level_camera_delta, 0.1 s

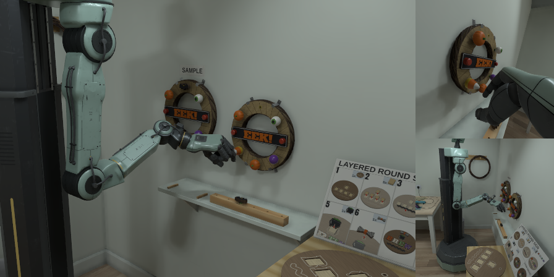R 73 402 1421, 56 77 30, 81 -45 -37, 19, tips 20 29 149, 20 83 150, 8 52 89, -14 48 80. Camera 566, 0 22 98, 100 -1 0

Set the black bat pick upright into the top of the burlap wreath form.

R504509492484490502501t500499500i500500500m499501501r500500500
